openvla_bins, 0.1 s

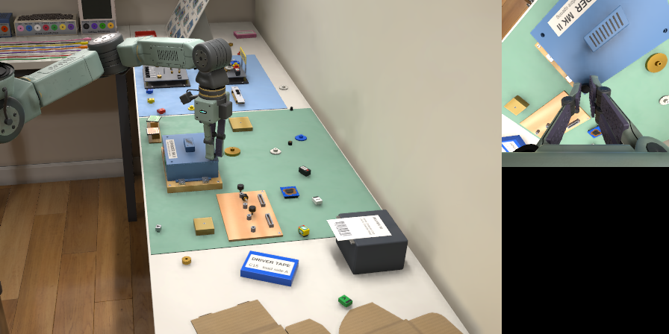R -95 -41 1548, -3 88 48, 45 -42 79, 13. Base. Camera 1578, 2 -88 -48

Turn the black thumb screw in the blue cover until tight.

128 128 128 128 127 127 18 128 128 128
